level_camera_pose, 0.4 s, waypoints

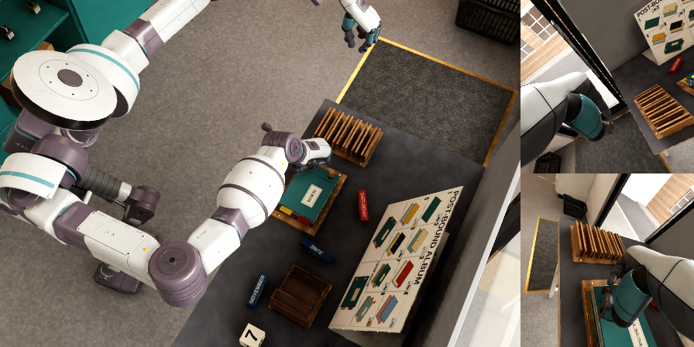R 134 1465 837, 0 100 -2, 90 1 43, 9, tips 24 37 133, 26 79 135, 9 54 92. L 269 1249 1128, -1 100 -1, -87 0 49, 2, tips 21 -41 153, 24 -74 155, 9 -54 92. Base. Camera 2372, -1 87 49, 100 1 0
R534866459500600498590501543009t500500500i500500500m500500500 L567812532499600499413500549002t500500500i500500500m500500500 B500500500

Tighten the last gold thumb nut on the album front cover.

R534866460499600500554501584009 L567812532499600499413499549003t500501501
